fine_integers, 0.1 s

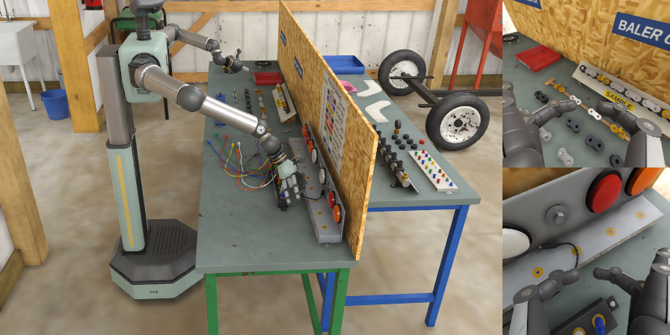R 728 -602 81, 58 -31 -76, -45 -89 2, 17, tips 0 -18 129, 23 101 131, 0 17 130, -23 102 130. L 562 515 227, 73 50 -47, 57 -82 1, 25, tips 0 23 129, 23 -102 129, 0 -20 131, -23 -103 129. Base. Camera 429 -2123 1057, 5 87 -49, 100 -5 0
72783,-60172,8105,27144,-6357,10047,1722,0,-1799,12879,2303,10072,13096,0,1693,13035,-2303,10163,12986,56182,51539,22734,-23491,-7405,-14192,2526,0,2268,12900,2303,-10225,12925,0,-2028,13054,-2303,-10280,12905,0,0,0

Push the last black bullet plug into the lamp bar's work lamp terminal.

72783,-60172,8106,27142,-6358,10049,1954,0,-1928,12870,2303,10233,12940,0,1774,13027,-2303,10267,12893,56180,51539,22730,-23501,-7414,-14194,2539,0,2302,12916,2303,-10177,12946,0,-2037,13047,-2303,-10293,12868,-1,1,1
